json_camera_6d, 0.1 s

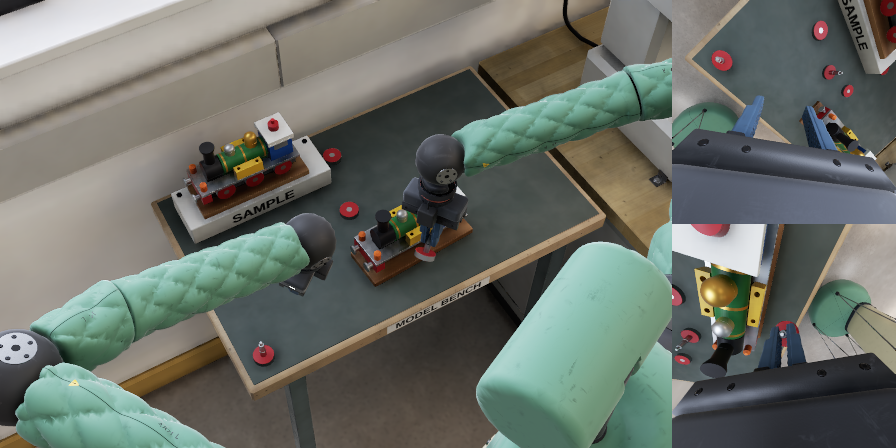R 180 25 1733, -1 66 75, 88 36 -30, 9. L -59 88 1632, -8 29 95, 42 -86 30, 55. Base. Camera 1552, -4 -59 -81
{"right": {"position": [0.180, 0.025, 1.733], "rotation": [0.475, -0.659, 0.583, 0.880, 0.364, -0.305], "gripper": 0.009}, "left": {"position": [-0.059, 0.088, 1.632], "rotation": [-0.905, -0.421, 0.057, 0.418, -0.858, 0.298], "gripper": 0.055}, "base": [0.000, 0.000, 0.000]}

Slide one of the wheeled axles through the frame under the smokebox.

{"right": {"position": [0.181, 0.013, 1.720], "rotation": [0.466, -0.536, 0.704, 0.880, 0.366, -0.304], "gripper": 0.000}, "left": {"position": [-0.037, 0.081, 1.633], "rotation": [-0.833, -0.550, 0.066, 0.550, -0.807, 0.215], "gripper": 0.055}, "base": [0.000, 0.000, 0.000]}
